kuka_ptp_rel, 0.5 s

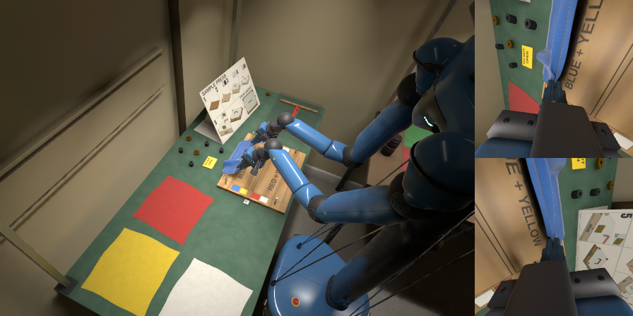R joints 9 4 96 5 -68 -100, 576 -275 64, 54 0 -84, 84 1 54, 3. L joints -40 22 72 -22 -69 -46, 574 -97 62, 54 0 -84, -84 0 -54, 3. Torso joints 747. Base. Camera 345 702 1069, 20 -63 -75, -91 -40 9

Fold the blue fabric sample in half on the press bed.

R: PTP_REL {A1 0.96, A2 -4.90, A3 0.96, A4 1.05, A5 4.58, A6 -1.60}
R: GRIP(5.5)
L: PTP_REL {A1 -2.35, A2 -3.72, A3 1.15, A4 -1.71, A5 1.80, A6 3.53}
L: GRIP(4.9)
